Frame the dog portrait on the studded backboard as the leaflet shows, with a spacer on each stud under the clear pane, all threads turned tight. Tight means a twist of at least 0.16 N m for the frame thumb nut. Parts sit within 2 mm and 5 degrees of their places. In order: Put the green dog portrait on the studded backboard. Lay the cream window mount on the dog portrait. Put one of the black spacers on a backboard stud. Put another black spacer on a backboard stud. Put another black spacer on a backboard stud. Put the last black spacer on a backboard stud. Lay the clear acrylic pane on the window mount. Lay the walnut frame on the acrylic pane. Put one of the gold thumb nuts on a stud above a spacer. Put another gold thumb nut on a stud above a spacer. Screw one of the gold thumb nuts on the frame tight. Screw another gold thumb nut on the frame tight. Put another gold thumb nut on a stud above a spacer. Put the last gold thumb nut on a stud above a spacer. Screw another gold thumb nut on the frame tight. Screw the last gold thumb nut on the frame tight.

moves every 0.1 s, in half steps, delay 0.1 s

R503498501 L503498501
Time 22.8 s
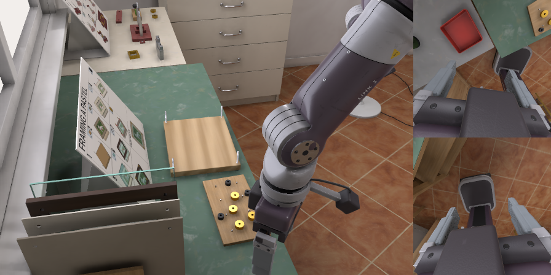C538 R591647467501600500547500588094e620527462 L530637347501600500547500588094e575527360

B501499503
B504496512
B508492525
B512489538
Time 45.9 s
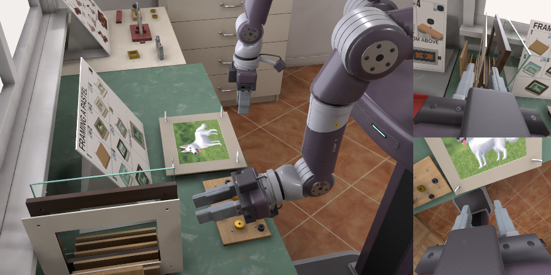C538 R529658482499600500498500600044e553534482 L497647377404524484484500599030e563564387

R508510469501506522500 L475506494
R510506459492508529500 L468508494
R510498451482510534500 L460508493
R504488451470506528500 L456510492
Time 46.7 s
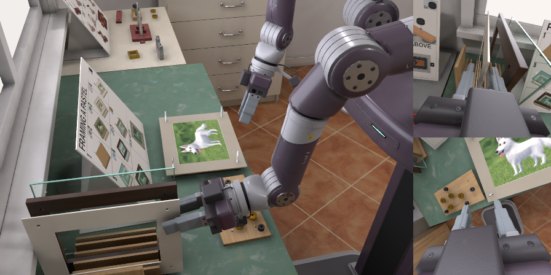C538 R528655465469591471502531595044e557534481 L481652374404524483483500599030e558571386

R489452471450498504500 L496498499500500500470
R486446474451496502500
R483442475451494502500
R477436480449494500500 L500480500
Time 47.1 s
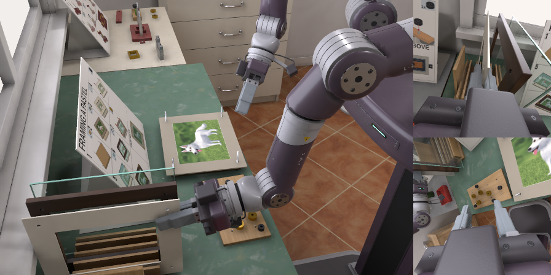C538 R525646459468577445500559581044e553533490 L479652374404524483483500599007e557572386

R475432485450492498500 L500458500
R477426492450490498500 L503436499
R480424497451490496500 L505424497502500501500
R480420502451490496500 L510414489509502505500
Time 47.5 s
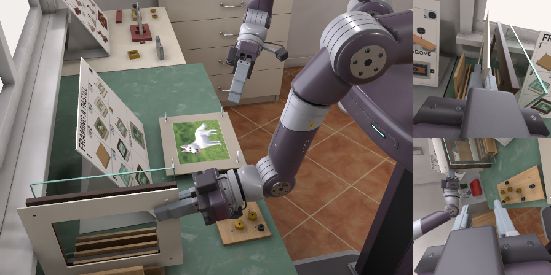C538 R520630455474550417497585552044e551534498 L479643374405525483483500599007e559565386

R480418504451488496500 L517410476518504508500
R478418508451488496500 L525406464525504508500
R480416510453488497500 L527402456528504510500
R484426511457490496500 L530400455530504512500
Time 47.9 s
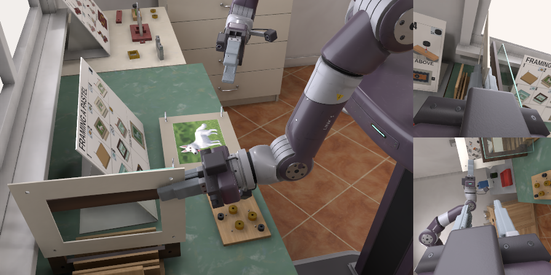C538 R516616456482524405498597525044e548537504 L482627370404524488485488598007e567550382

R486438510465492497500 L530398455530502512500
R491462508477496499500 L531402458532504511500
R496482505 L533408465533506509500
L533428484534508505500
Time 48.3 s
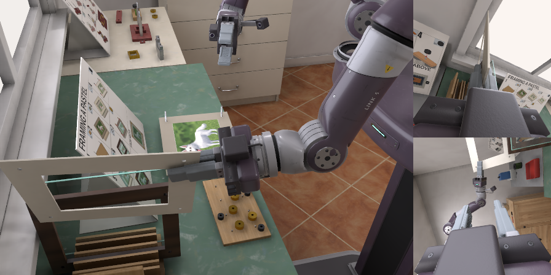C538 R513604458489502401500600501044e546540506 L488607361402519496489466594007e580537376

R500498500 L533450503535512503500
L529474520535514501500
L523490531535516497500
L521504543534518494500
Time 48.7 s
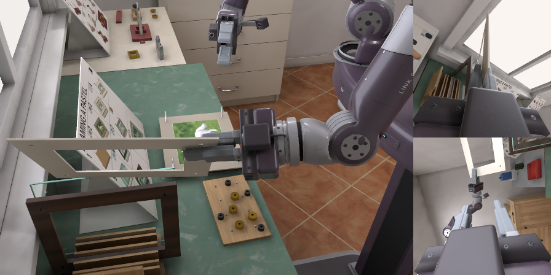C538 R513603458488500401500600500044e545540506 L494596361402517508497444583007e588530374

L520510547532520494500
L521514551532520494500
L519516551532520494500
L519516551532520494500
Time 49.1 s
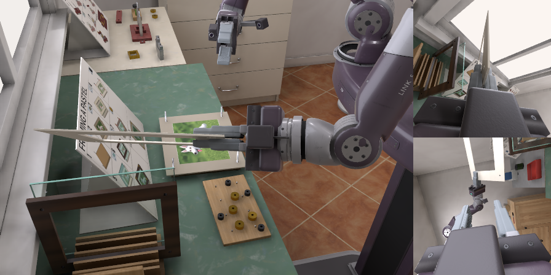C538 R513603458488500401500600500044e545540506 L498598371405518524504427568007e588530373

L519514551530520491500
L519512549530520491500
L519508544530520491500
L519506542532520492500
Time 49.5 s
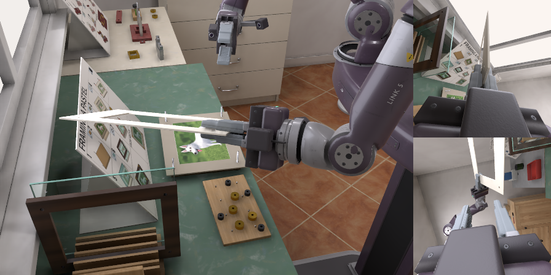C538 R513603458488500401500600500044e545540506 L502601381410516541507413549007e585531372

L520504541530522491500
L520504541530522491500
L521502539530520491500
L521502539530520491500
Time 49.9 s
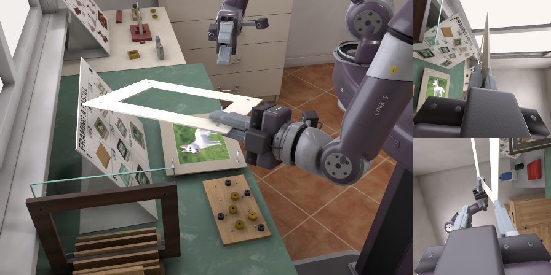C538 R513603458488500401500600500044e545540506 L505602390419511557506404528007e581534370

L521504539528520491500
L520504534526518492500
L518502529523516493500
L511500518516510497500
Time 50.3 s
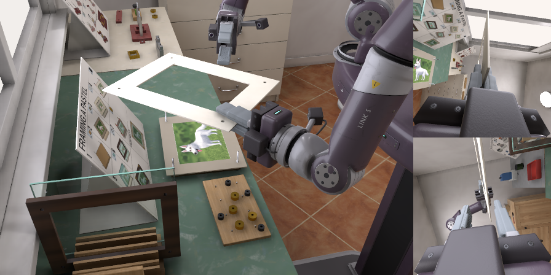C538 R513603458488500401500600500044e545540506 L509603399429503571501400505007e576538369

hold
hold
L504498499500500500500
hold
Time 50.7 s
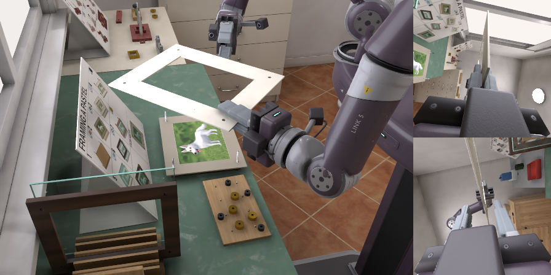C538 R513603458488500401500600500044e545540506 L510604401431500573500400500007e575540369

R503498486
R500498468497502501500
R498498455
R498498451
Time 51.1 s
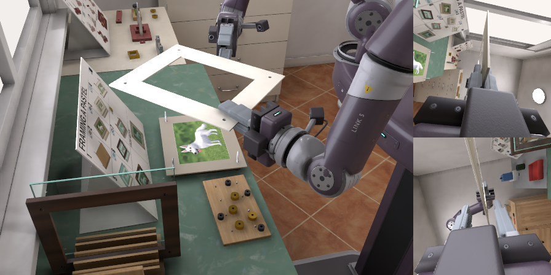C538 R512603454487499401499600499044e545540504 L510604401432500573500400500007e575540369

R498498449
R498496451 L503496499
R496496454
R498498463
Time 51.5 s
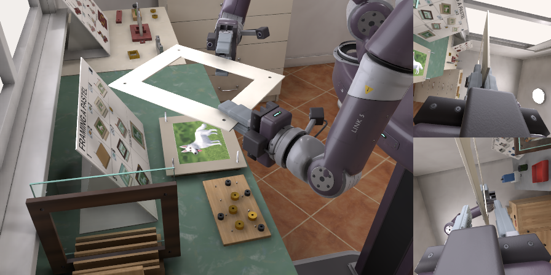C538 R511603444487499401499600499044e543540497 L510604401432500573500400500007e575540369

R499498477
hold
hold
R504500501500500500460
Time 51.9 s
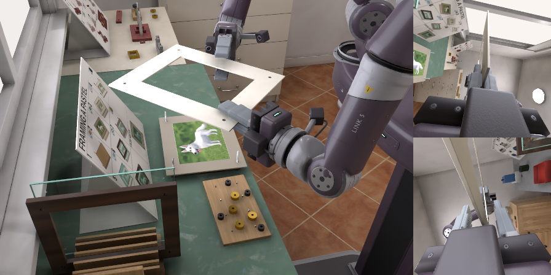C538 R511603439487499401499600499044e543540493 L510604401432500573500400500007e575540369

R504500501500500500460
R502498501500500500460
hold
hold
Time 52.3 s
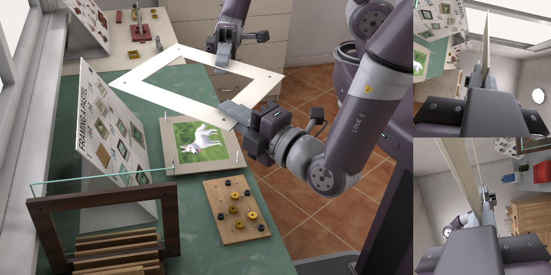C538 R511603440487499401500600499007e543540494 L510603401432500573500400500007e575540369

hold
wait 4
L503500499500500500522
hold
hold
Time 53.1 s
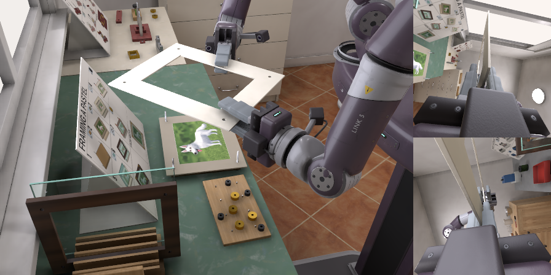C538 R511603440487499401500600499007e543539494 L510604401431500573500400500021e575540369

R504498501
L510498495
L530498479
L549498460
L565498446
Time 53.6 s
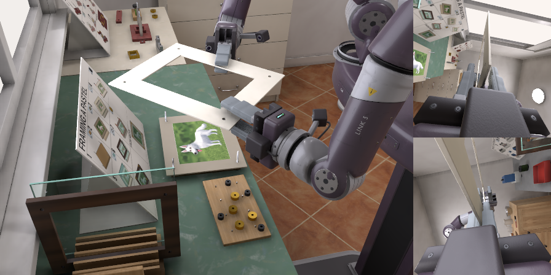C538 R511603440487499401500600499007e543539494 L512604399431500573500400500029e576540368

R503506505500502500500 L567498445
R502524518500508500500 L560498453
R502548537501516498500 L542500468500502500500
R501570553499524496500 L522498486
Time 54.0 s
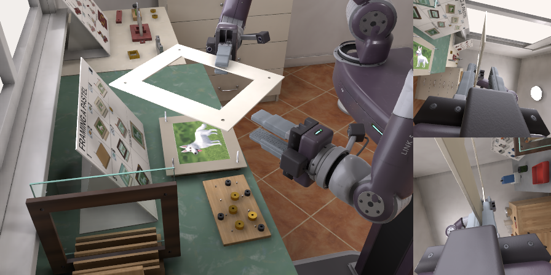C538 R511604441486499401500600499007e542541495 L524603389431500572500400500029e583539360

R502584564499528496500 L507498498
R505590567501530496500
R509592566504532495500
R512590565504532495500
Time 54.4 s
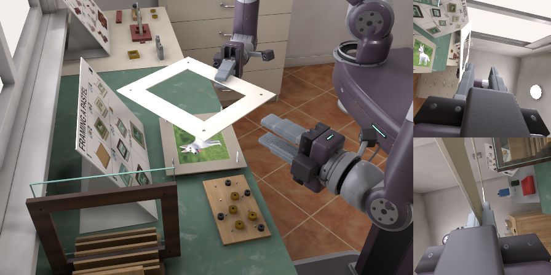C538 R511622454466500406502600499007e538554507 L528604386432500573500400500029e585539358

R514590566503534497500
R513590568503534497500
R513592568504534495500
R518592567504534495500
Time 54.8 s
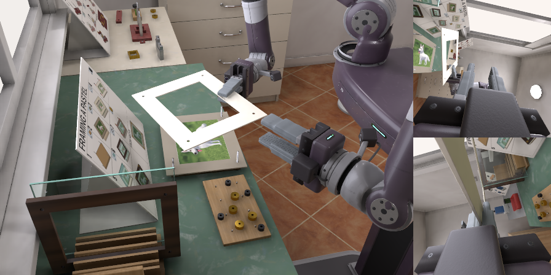C538 R513641467445502416505600500007e539572521 L528603386432500573500400500029e585539358

R518590565504534495500
R514590564506534496500
R508584558505532497500
R502568543503524497500
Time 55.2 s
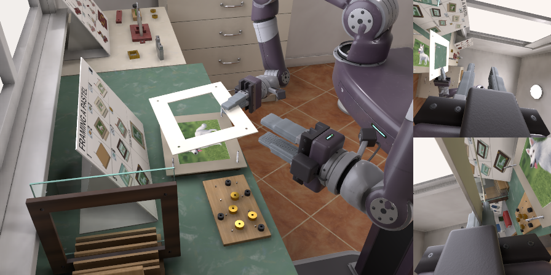C538 R516660481427506432508600500007e547591533 L528603386432500573500400500029e585539358

R499546527503516499500
R500522513
hold
hold
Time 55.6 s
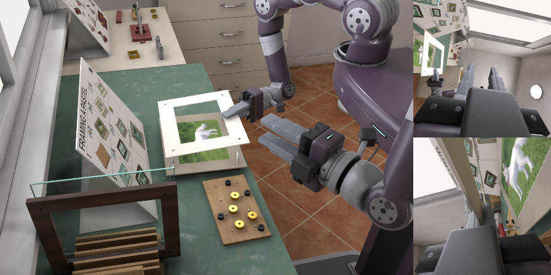C538 R516671488419508442509600501007e551601536 L528604386432500573500400500029e585539358

hold
hold
R505508497
R508520496
R503522497
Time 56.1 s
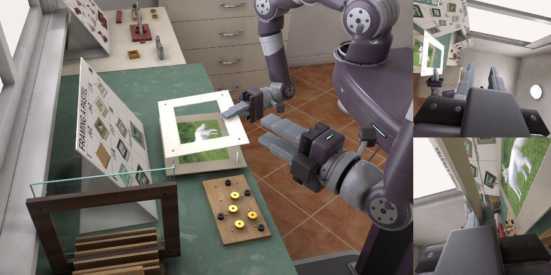C538 R517672488419508442509600501007e551601536 L528604386432500573500400500029e585539358

R497518501
R493516502
R493518502
R497526501
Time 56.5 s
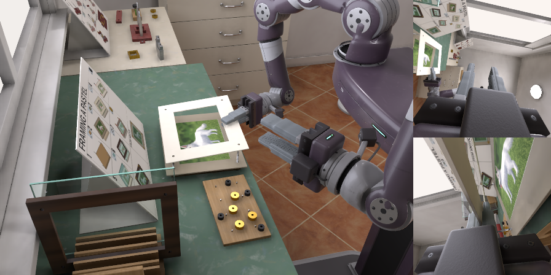C538 R516676488419508442509600501007e551606535 L528604386432500573500400500029e585539358

R503532499
R503536499
R503534499
R500520500
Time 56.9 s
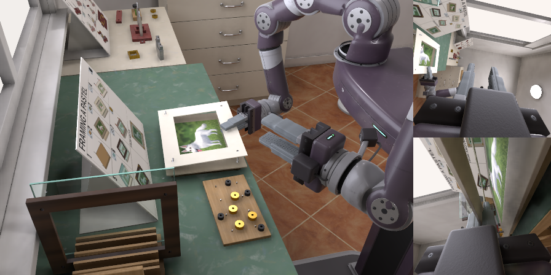C538 R516683488419507442508600501007e552612534 L528603386432500573500400500029e585539358

hold
hold
hold
R500496500502502501510
